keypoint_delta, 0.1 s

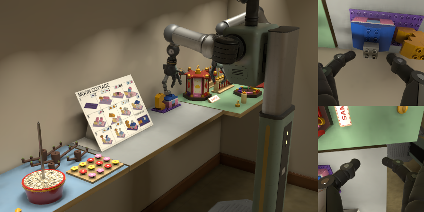R 359 655 2429, 0 100 0, 81 0 -59, 38, tips 0 -29 145, 23 98 133, 0 27 146, -23 101 131. L 62 697 2438, -9 99 12, -59 5 -81, 55, tips 0 37 145, 23 -95 136, 0 -35 146, -23 -93 136. Base. Camera 1603, 0 32 95, 100 0 0

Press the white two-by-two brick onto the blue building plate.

R500500500503501497496501502t500500500i500505495m500500500r500503498 L525475479500501488507503498t500504500i500494494m500498500r500492494 B500500500
